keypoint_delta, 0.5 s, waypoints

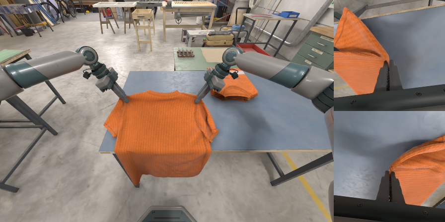R 163 452 520, -43 90 -1, 1 -1 -100, 3. L -219 451 520, 42 91 0, -1 0 100, 3. Base. Head 0 46. Camera 1347, 0 72 69, 100 0 0

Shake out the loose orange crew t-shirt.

R499507547501500507501501498 L499505547500501497500501506 B500500500 E500499
